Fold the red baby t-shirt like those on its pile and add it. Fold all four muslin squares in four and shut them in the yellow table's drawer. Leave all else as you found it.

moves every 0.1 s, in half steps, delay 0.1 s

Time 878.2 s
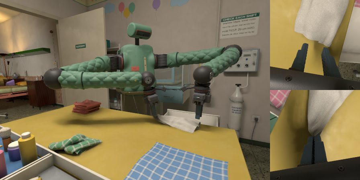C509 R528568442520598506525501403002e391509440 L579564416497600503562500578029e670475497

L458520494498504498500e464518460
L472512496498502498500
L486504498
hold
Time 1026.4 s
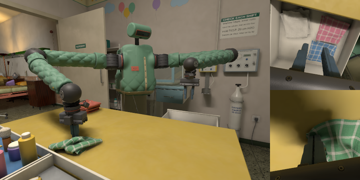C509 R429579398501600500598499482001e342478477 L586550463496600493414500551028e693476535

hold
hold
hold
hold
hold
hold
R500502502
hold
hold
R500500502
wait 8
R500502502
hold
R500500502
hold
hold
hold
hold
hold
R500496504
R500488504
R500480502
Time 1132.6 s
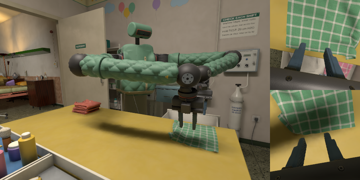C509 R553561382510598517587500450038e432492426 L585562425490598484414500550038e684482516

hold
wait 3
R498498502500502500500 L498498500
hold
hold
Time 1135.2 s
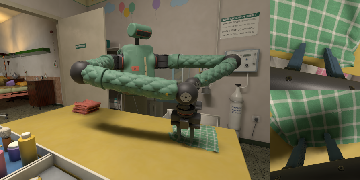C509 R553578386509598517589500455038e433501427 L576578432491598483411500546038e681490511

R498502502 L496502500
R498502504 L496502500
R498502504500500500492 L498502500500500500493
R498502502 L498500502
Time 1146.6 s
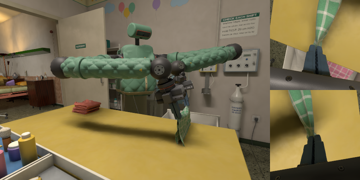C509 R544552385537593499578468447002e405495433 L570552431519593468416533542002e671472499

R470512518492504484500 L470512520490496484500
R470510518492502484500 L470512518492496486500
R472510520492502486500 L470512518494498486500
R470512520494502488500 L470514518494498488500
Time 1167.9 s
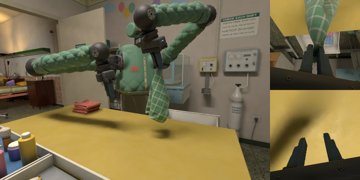C509 R469534418516598512558500419036e349493469 L528500406533591526439500579009e606423471

R476498488498482502500 L458490494506472494500
R478498488500482500500 L458490494506472494500e434520473
R480498486500482500500 L458492494506472494500e432522473
R482498486500484500500 L460494494506476496500e438526475
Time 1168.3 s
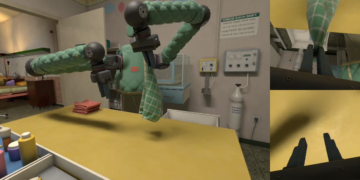C509 R463534415514598514569500428036e347493471 L518498404532587537424500565009e596425467

R488498490498488502500 L468498496506480496500
R494498492498492502500 L476496498504484498500
R498498496500494500500 L486496500502490498500
L494496502
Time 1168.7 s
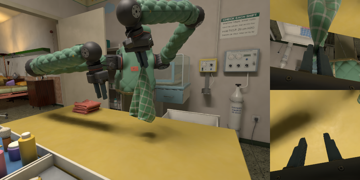C509 R460534412512598514576500435036e347493471 L511498402528585545415500552009e587427464

L498496502500498500500
hold
hold
L504498504
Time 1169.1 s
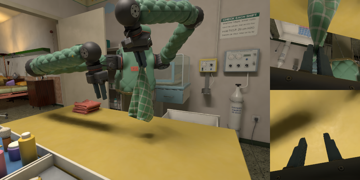C509 R459535412512598515577500436036e347493471 L509497402527584546413501550009e586427464

hold
hold
hold
hold
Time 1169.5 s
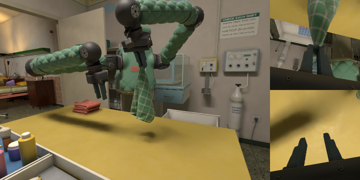C509 R459535412512598515576500436036e347493471 L510498402527584546413501550009e586427464

hold
hold
hold
hold
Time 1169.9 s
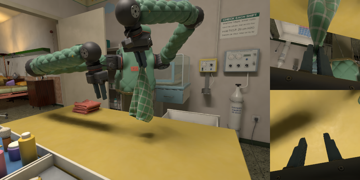C509 R459535412512598515576500436036e347493471 L510498402527584546413501550009e586427464

hold
hold
hold
hold
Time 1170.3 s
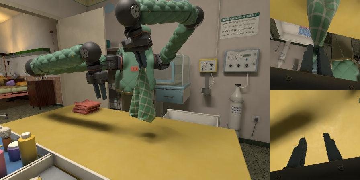C509 R459535412512598515576500436036e347493471 L510498402527584546413501550009e586427464

hold
hold
hold
hold
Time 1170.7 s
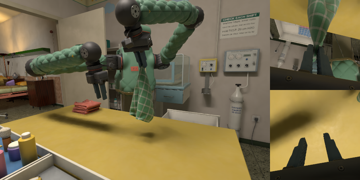C509 R459535412512598515576500436036e347493471 L510498402527584546413501550009e586427464

hold
hold
hold
hold
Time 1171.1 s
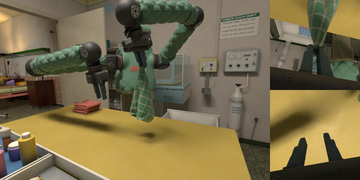C509 R459535412512598515576500436036e347493471 L510498402527584546413501550009e586427464

hold
hold
hold
hold
hold
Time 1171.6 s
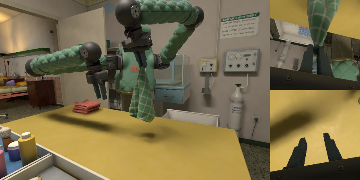C509 R459535412512598515576500436036e347493471 L510498402527584546413501550009e586427464

hold
hold
hold
hold
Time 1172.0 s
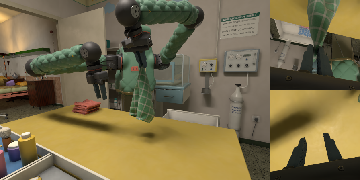C509 R459535412512598515576500436036e347493471 L510498402527584546413501550009e586427464

hold
hold
hold
hold
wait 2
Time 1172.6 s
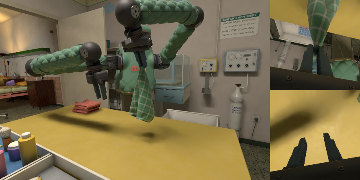C509 R459535412512598515576500436036e347493471 L510498402527584546413501550009e586427464

hold
hold
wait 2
R500498502 L496506500498494502500
R498500502 L492516498498488502500
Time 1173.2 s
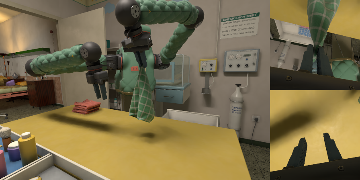C509 R459535412512598515576500436036e347493471 L510498402527584546413501550009e586427464

R498502500498500500500 L488530498496480502500
R498504500 L486540498494474504500e490532484
R498506500 L486546502492474504500e496530486
R498506502500498500500 L488544504492478504500e498530486
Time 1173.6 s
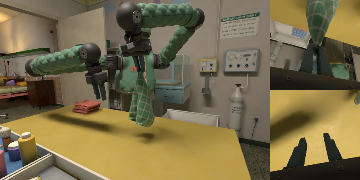C509 R459536411512598514576500436036e347493472 L507504401520586547408500538009e587430462

R500506502 L492544510490486504500e500526488
R502506502500498500500 L494544518490494504500
R502506502 L500540526490498504500
R502506502498496502500 L506536532492498502500
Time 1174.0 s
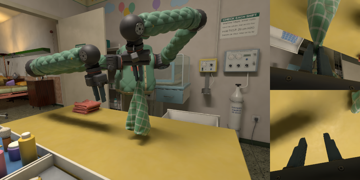C509 R458538411512598515577500436036e346494472 L505514403512589543404500528009e590432462

R504504502 L512532536492498502500
R506504502500498500500 L512532538492500502500e518510500
R504504500500498500500 L514528538492500504500e518506502
R504504500500498500500 L512528538490500504500
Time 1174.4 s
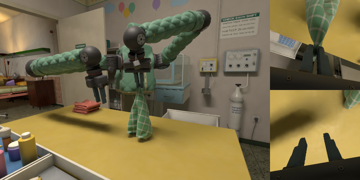C509 R459539411511598514578500438036e347494471 L506522409511592538404500527009e597432464

R506506500500498500500e512502488 L514530536490500502500
R508506500500498500500 L514530534490500502500
R510506498500496500500 L514534534490500504500
R514508498 L514534534490500504500
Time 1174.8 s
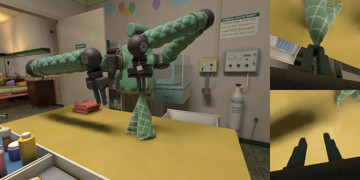C509 R460541410511598515579500439036e348494471 L509529417509594531404500527009e603431466

R518508498500498500500 L514532534490500502500e514508502
R520510496500498500500 L512532536488502502500e510504502
R522508496500496500500 L512530534488502504500e514508502
R526508494 L514532534490502504500e516510502
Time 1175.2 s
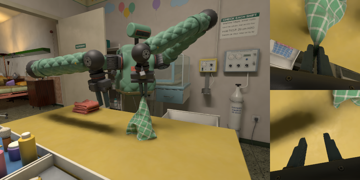C509 R463544409511598515581500441036e350496468 L512536423507597524404500527009e608430468

R530510494498498500500 L516532534490502504500
R530510494498496500500 L516530534488504504500
R530510494 L516530534488504504500
R532510494500498500500 L516530536488502504500
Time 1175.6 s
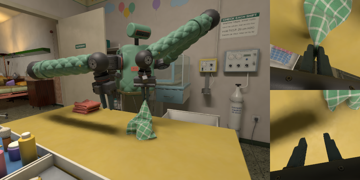C509 R468546407511598515582500443036e354498464 L515544430505599516404500529009e613429470

R532510494500498500500 L518530534488502504500
R532510494500496500500 L518528534488504504500e512504502
R534512494 L520528534488504504500e508504502
R534514494500498500500 L518528536488504504500
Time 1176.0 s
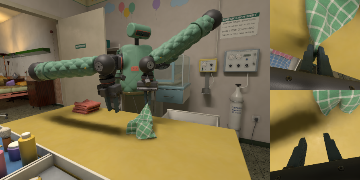C509 R475549406510598516583500445036e359499460 L518550436502600508405499531009e617429472

R536516494500496500500 L520528534488504504500
R538514494 L520526534486506504500
R542516494 L520528536486506504500
R544516491498498500500e544510469 L520528538488508504500
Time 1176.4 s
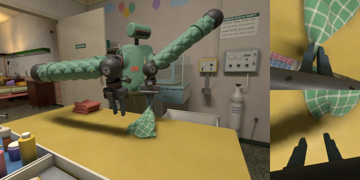C509 R482553404510598516585500447036e365502455 L522557443499600498406500535009e620427474

R544516491498496500500 L520526536488508504500e532530500
R544516491 L520524536488508506500e550550501
R542516494500498500500 L518522532488506506500e544548501
R536512494500498500500 L516516526490506504500e528534502
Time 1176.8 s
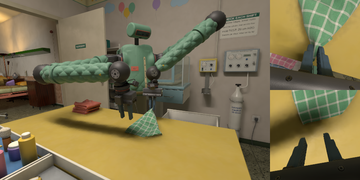C509 R491557402510598516586500448036e373503450 L526563450495599490408500540009e627431476

R526506496 L510510520494504502500e520530498
R516504498 L506506516496504502500e524536498
L504502508e518528498
hold
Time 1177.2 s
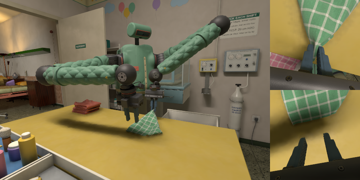C509 R496559400510598516586500449036e378505447 L528566454493599485410500543009e633436476

hold
L500498504
R502498504
R504502512
R506508520500498500500
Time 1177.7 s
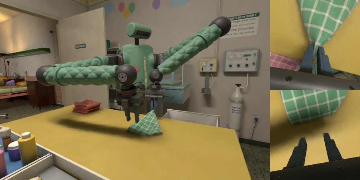C509 R497560400510598516586500449036e378505447 L528566454492598485410500543009e634437477

R508516530
R510524536500500500503
R510530538500500500500
R510534534
